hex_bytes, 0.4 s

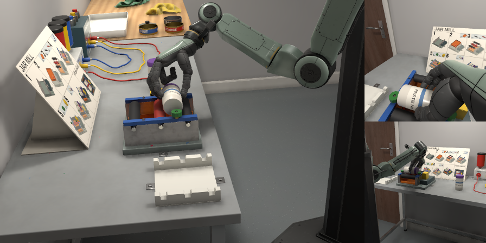R -59 513 1208, -1 83 -55, -100 -5 -5, 46, tips 18 23 148, 31 86 150, 8 91 150, -14 51 67. Base. Camera 646, -2 45 89, 100 5 0

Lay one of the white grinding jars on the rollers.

78D8028AE800800800B9C800800800800800800800800800800800800800800800
